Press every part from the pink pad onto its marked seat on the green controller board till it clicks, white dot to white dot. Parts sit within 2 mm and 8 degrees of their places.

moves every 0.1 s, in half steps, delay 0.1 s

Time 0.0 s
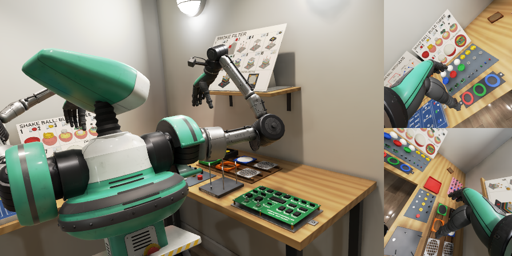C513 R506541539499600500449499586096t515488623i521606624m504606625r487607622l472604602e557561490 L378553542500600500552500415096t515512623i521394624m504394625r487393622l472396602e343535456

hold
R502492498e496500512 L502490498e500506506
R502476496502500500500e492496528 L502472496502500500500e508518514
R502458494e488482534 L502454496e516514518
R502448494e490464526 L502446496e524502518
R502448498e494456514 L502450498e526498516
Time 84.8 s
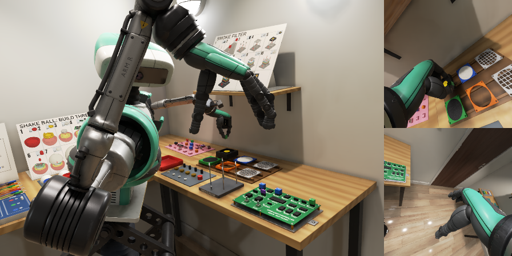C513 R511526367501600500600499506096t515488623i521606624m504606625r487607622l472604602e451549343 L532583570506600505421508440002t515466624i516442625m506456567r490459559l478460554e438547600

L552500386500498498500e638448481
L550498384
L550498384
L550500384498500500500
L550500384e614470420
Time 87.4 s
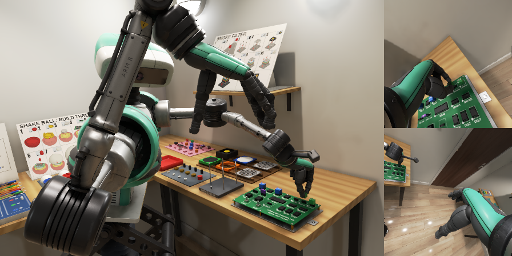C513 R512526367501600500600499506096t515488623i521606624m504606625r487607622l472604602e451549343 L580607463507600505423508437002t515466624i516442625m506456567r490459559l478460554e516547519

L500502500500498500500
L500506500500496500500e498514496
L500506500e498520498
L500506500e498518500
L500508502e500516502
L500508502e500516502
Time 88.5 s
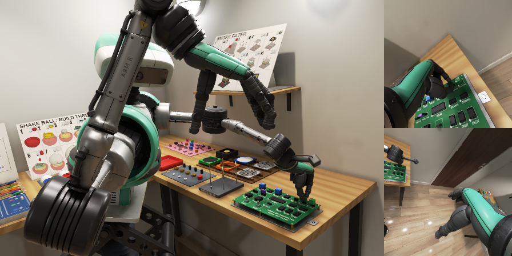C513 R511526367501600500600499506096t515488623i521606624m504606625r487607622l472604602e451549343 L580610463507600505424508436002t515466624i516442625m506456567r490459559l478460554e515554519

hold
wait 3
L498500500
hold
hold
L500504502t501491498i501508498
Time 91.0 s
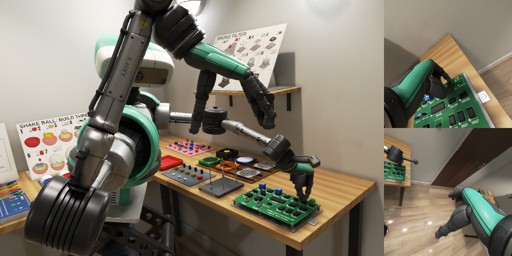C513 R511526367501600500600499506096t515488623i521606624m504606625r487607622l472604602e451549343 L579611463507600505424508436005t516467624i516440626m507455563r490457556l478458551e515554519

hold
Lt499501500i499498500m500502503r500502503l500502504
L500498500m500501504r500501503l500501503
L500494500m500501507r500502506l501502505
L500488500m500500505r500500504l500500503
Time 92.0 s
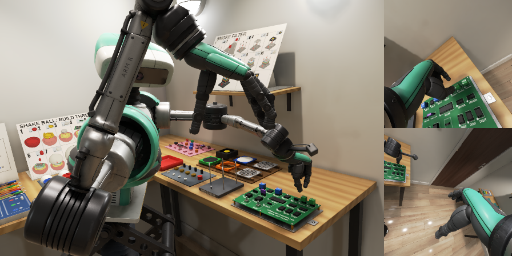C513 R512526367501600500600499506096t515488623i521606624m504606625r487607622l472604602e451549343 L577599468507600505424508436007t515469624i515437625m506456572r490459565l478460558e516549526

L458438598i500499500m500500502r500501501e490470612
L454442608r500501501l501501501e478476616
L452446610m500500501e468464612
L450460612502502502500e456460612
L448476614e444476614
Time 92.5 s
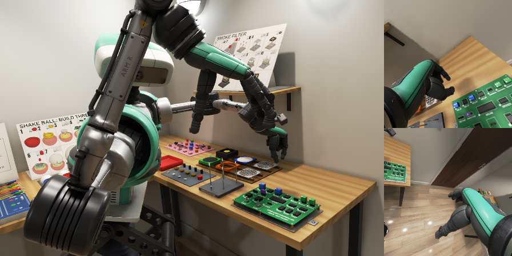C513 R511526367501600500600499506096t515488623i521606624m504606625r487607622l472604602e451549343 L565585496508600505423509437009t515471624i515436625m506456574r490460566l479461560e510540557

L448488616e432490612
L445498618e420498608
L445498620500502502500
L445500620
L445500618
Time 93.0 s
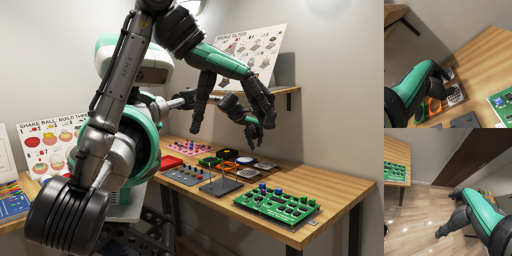C513 R512526367501600500600499506096t515488623i521606624m504606625r487607622l472604602e451549343 L553583525507600504422508438009t515471624i515436625m506456574r490460566l479461560e493539581

L446502616
L446500616502502502500
L445500618
L444500616
L442500614500500500500
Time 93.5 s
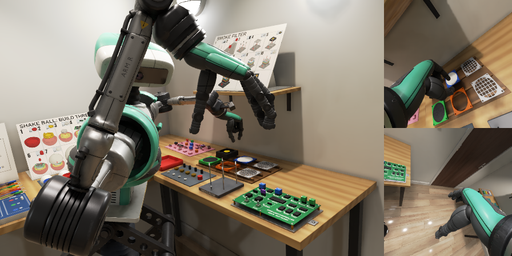C513 R511526367501600500600499506096t515488623i521606624m504606625r487607622l472604602e451549343 L537583561507600505421508439009t515471624i515436625m506456574r490460566l479461560e449544600

L436498610500502500500
L428498606e358514475
L422498602e364518461
L418500598500500500500e372520449
L414500596
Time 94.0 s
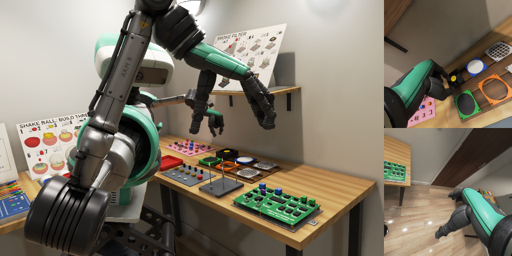C513 R511526367501600500600499506096t515488623i521606624m504606625r487607622l472604602e451549343 L519583587507600504420508440009t515471624i515436625m506456574r490460566l479461560e418547596

L412500594500502502500
L414500594e418514438
L418498596e436516444
L426500602500502500500e462514460
L436500610e480508478
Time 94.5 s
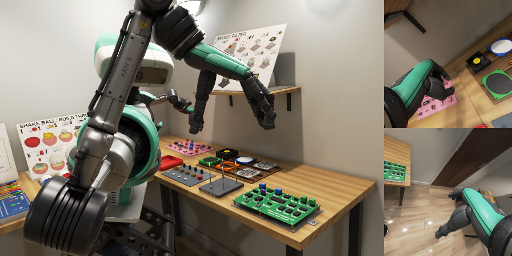C513 R511526367501600500600499506096t515488623i521606624m504606625r487607622l472604602e451549343 L496583613506600504419508441009t515471624i515436625m506456574r490460566l479461560e392551580

L447500618e498506498
L459502622e516506516
L469510622502502500500e526504526
L477522622e540506536
L491540618
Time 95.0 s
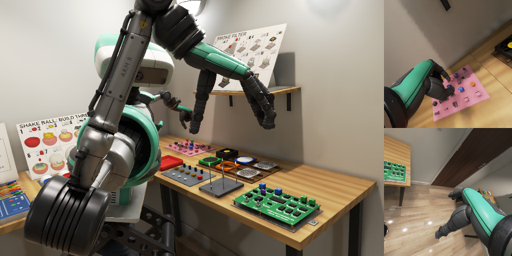C513 R511526367501600500600499506096t515488623i521606624m504606625r487607622l472604602e451549343 L484586649507600504418508443009t515471624i515436625m506456574r490460566l479461560e396553583

L504558612
L512564610502502500500
L516568606
L516564590
L514558570
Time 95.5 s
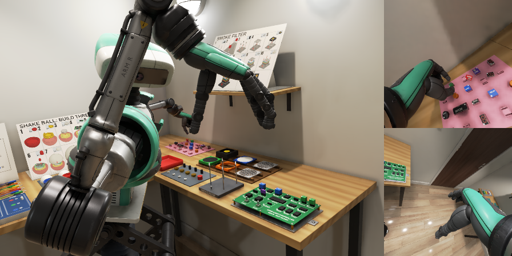C513 R511526367501600500600499506096t515488623i521606624m504606625r487607622l472604602e451549343 L486603678507600503418507444009t515471624i515436625m506456574r490460566l479461560e416554595

L510544540
L504528514
L502514500
L502504498
hold
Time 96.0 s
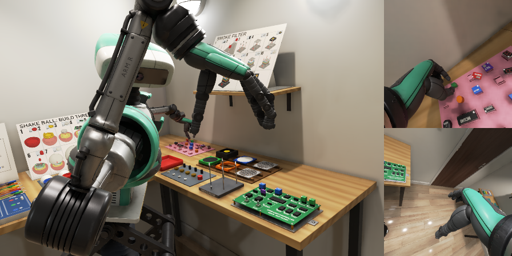C513 R511526367501600500600499506096t515488623i521606624m504606625r487607622l472604602e451549343 L487610683507600504418508444009t515471624i515436625m506456574r490460566l479461560e423554597

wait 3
L502500500
hold
L502498500
hold
hold
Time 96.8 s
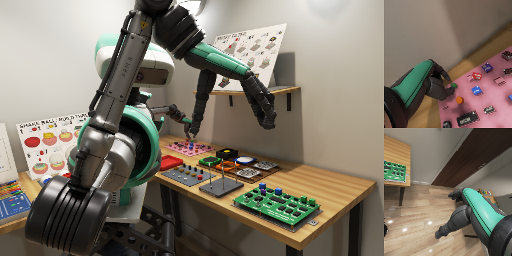C513 R511526367501600500600499506096t515488623i521606624m504606625r487607622l472604602e451549343 L488610683506600504418508444009t515471624i515436625m506456574r490460566l479461560e423554597

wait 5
L500512500500498500500
L498524500500496500500
L500522500
L500516500
L500508500
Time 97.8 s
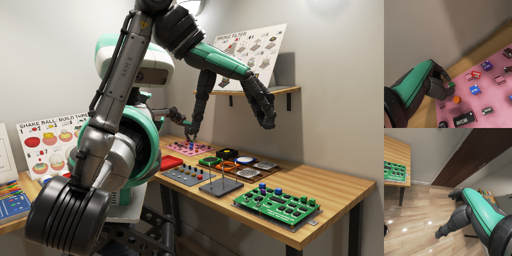C513 R511526367501600500600499506096t515488623i521606624m504606625r487607622l472604602e451549343 L487614683506600505419508442009t515471624i515436625m506456574r490460566l479461560e423555597

L500504500
hold
hold
Lt500498500i500503500
Lt500496500i501505500
Li501505500
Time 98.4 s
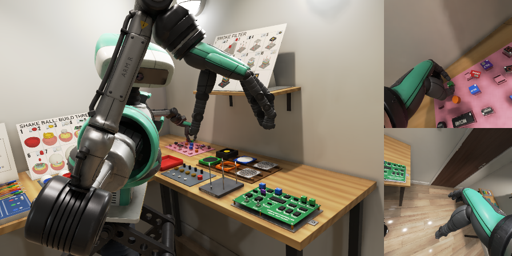C513 R511526367501600500600499506096t515488623i521606624m504606625r487607622l472604602e451549343 L488615683506600505419508442006t515469624i516438626m506456574r490460566l479461560e423555597

Lt499496500i500505500
Lt500497500i500505500
Lt500501500i500501500
Lt501496499i501505498m500500499r500500499l500500499
Lt501495498m500500497r500500497l500500497
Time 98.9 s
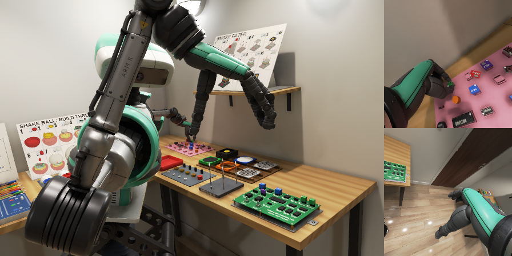C513 R511526367501600500600499506096t515488623i521606624m504606625r487607622l472604602e451549343 L488615683506600505419508442003t515467624i516442626m506456574r490460566l479461559e423555597

Lt501493498i501506498
Lm500500497r500500497l501500497
Lt500494499m500500497r500500497
Lm500500497l500499498
Lm500500497r500499498
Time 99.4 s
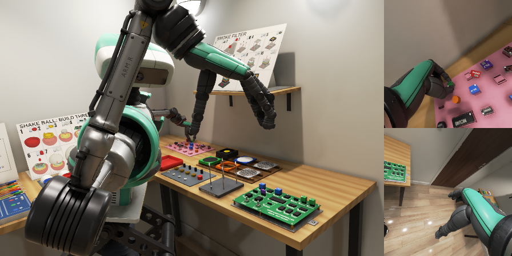C513 R511526367501600500600499506096t515488623i521606624m504606625r487607622l472604602e451549343 L487615683506600505419508442002t515466624i516443625m506456569r490460561l479461555e423555597

hold
L500496500
L500490500m500500499r500499499l500499499
L498480500
L498468496
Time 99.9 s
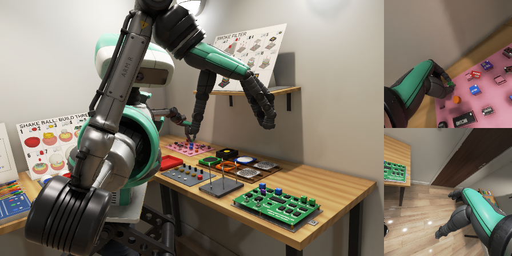C513 R511526367501600500600499506096t515488623i521606624m504606625r487607622l472604602e451549343 L487613683506600505419508442002t515466624i516443625m506456567r490459559l478459554e423555597

L496450478
L494434456e446498480
L486426428e424500468
L484428404
L484432394
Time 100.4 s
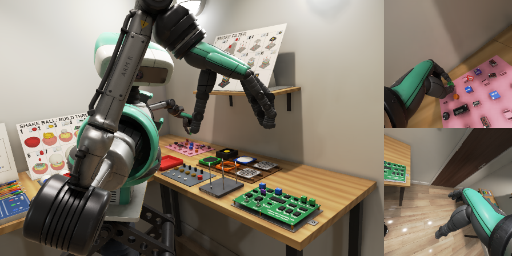C513 R512526367501600500600499506096t515488623i521606624m504606625r487607622l472604602e451549343 L485598672507600505419508442002t515466624i516443625m506456567r490459559l478459554e411554593

L490436390498498502500
L500448386e444494456
L513462382e454498460
L525480378e464498466
L535490378e474494476
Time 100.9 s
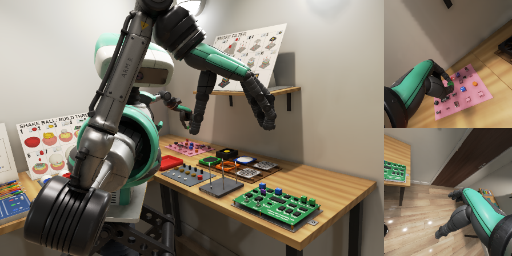C513 R512526367501600500600499506096t515488623i521606624m504606625r487607622l472604602e451549343 L486583638506600506420508441002t515466624i516443625m506456567r490459559l478459554e391551579

L545500380e486494488
L554502384498500500500e502492504
L566504390498498500500e524492524
L576500398e544490542
L584500406e562488556
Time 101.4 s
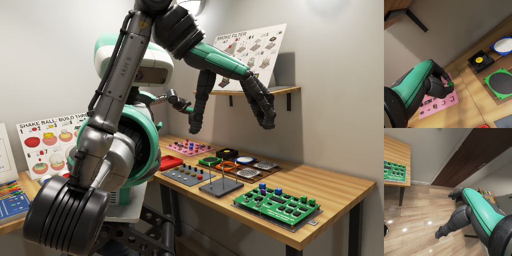C513 R511526367501600500600499506096t515488623i521606624m504606625r487607622l472604602e451549343 L501583607506600505420508440002t515466624i516443625m506456567r490459559l478459554e395549582

L588500408e584486564
L588500408t502494498e602486564
L584500406e614488558
L580500404
L576500400500498498500
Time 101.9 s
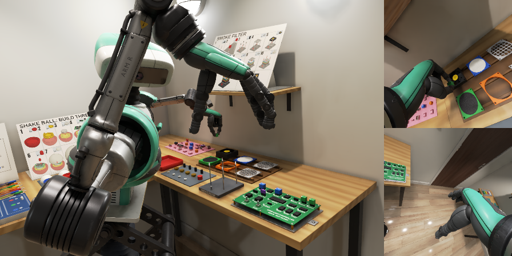C513 R511526367501600500600499506096t515488623i521606624m504606625r487607622l472604602e451549343 L525583581506600505420508440002t516466624i516443625m506456567r490459559l478459554e423545598

L570500396
L564498392
L556500388
L552500384
L551498382500498500500e644488461
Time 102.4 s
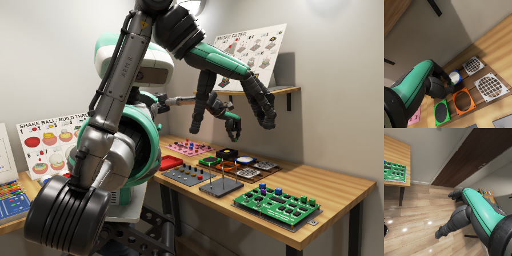C513 R511526367501600500600499506096t515488623i521606624m504606625r487607622l472604602e451549343 L541583551507600505421509439002t516466624i516443625m506456567r490459559l478459554e462544598

L548498384
L548498384
L549500382
L549500382e604494412
L548502384498500498500e592490402
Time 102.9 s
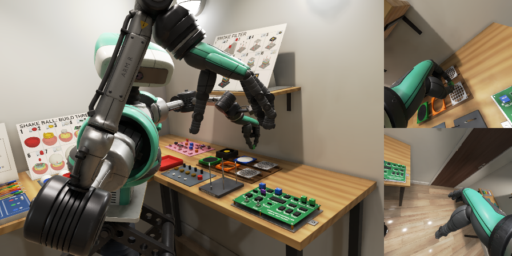C513 R512526367501600500600499506096t515488623i521606624m504606625r487607622l472604602e451549343 L553583522506600506422508438002t516466624i516443625m506456567r490459559l478459554e490542583

L546508384t500494499e578490402
L546520386e568484392
L546534390500500500500e556496392
L544546394e546514392
L544554396498500498500e536526392
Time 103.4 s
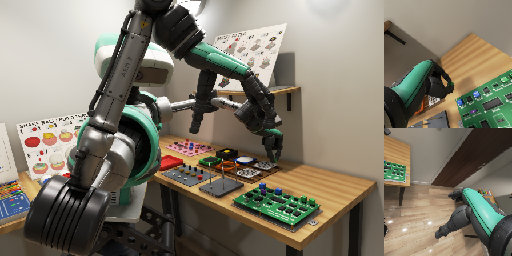C513 R511526367501600500600499506096t515488623i521606624m504606625r487607622l472604602e451549343 L566589491506600506422508438002t516466625i516443625m506456567r490459559l478459554e511540555

L542556400e526530390
L534556418498500498500e514530408
L524554440e506528430
L514544470
L506530492
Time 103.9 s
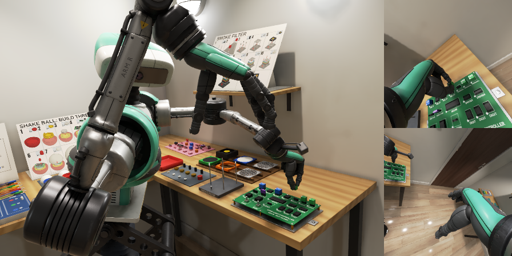C513 R511526367501600500600499506096t515488623i521606624m504606625r487607622l472604602e451549343 L574604468506600506423509437002t515466625i516443625m506456567r490459559l478459554e516547528

L500516502
hold
hold
hold
hold
hold
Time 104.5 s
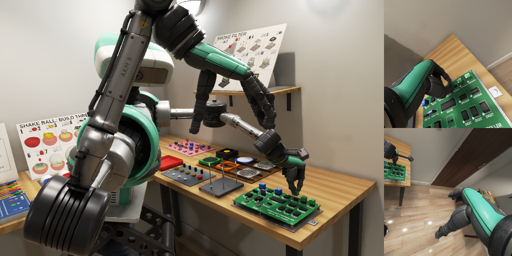C513 R511526367501600500600499506096t515488623i521606624m504606625r487607622l472604602e451549343 L575607468507600505423509437002t515466625i516443625m506456567r490459559l478459554e516549527

hold
hold
L498500502
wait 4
L500498500500498500500
hold
Lt500493498i501505499
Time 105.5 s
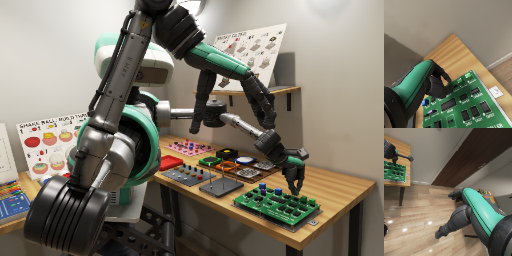C513 R511526367501600500600499506096t515488623i521606624m504606625r487607622l472604602e451549343 L575607468507600505423509437002t515466625i516443625m506456567r490459559l478459554e516549527

hold
hold
L500502500504498504500
L502506500506496506500
L502508500506498504500
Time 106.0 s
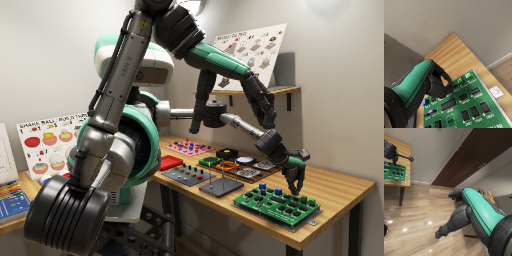C513 R511526367501600500600499506096t515488623i521606624m504606625r487607622l472604602e451549343 L575607469505600508424508436001t515466624i517442626m506456567r490459559l478459554e516550525

L502506502502500502500
L500506500
L500508500
L498508500
L500506502
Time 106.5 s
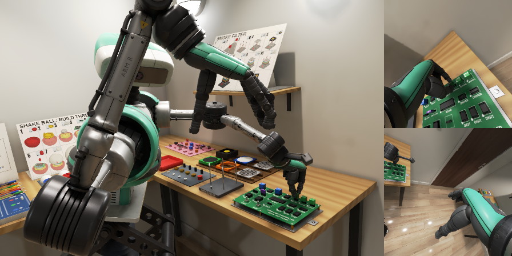C513 R511526367501600500600499506096t515488623i521606624m504606625r487607622l472604602e451549343 L575609468504600508424508436001t515465624i517442626m506456567r490459559l478459554e516551524

L500504502
hold
hold
L500506502t501487495i501513495
L500508502t503477491i504522490
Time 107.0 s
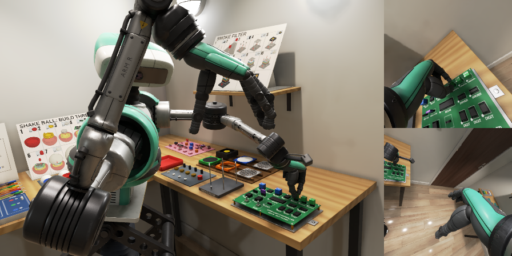C513 R511526367501600500600499506096t515488623i521606624m504606625r487607622l472604602e451549343 L575610468504600508424508436001t515465624i517442626m506456567r490459559l478459554e516551524

L498510502t504470486i506529485m500500498r499499499l500500499
L498512502i506528486r500499498l500500498
L498516502m500499497r500499498
L498520502r500499498
L498522504l500499499
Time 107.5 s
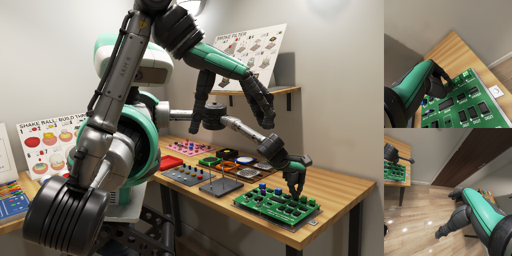C513 R511526367501600500600499506096t515488623i521606624m504606625r487607622l472604602e451549343 L575610468505600508424509436000t515464623i516443625m506455564r490457557l478459552e516551524

L498524504
Lt503472488i506529485m500500499
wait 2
L500510504t502485495i503516494
L500500502t500499500i500500501
L500500502t500501500i500499500
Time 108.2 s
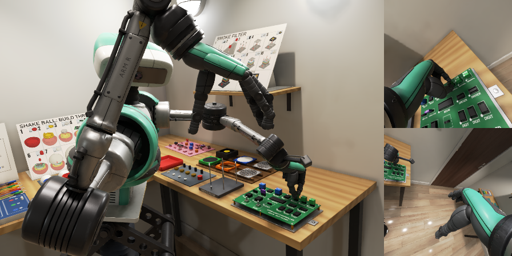C513 R511526367501600500600499506096t515488623i521606624m504606625r487607622l472604602e451549343 L575610468504600508424509436001t516465624i516443626m506455563r490457556l478458551e516551524

Li499499499m500500501
Lt500501499i499498499
L500500502t500502500i500497500
Lt500502500i500497500
Lt500502500
